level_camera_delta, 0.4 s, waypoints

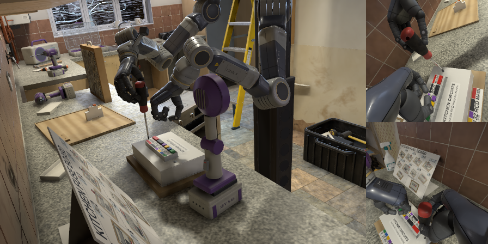R -160 263 923, 47 83 -31, -55 -1 -84, 25, tips 15 28 124, 20 68 125, 4 68 125, -13 63 122, -28 65 109. L -80 337 849, 0 100 0, 98 0 -22, 0, tips 18 -37 106, 19 -57 108, 6 -43 74, -10 -40 66, -21 -39 59. Base. Camera 1402, -4 37 93, 99 10 0

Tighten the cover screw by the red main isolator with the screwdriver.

R500505501500518500485t500527490i500483495m500490496l500501500 L500500500500500500500i500500500m500500500r500500500l500500499 B500500500
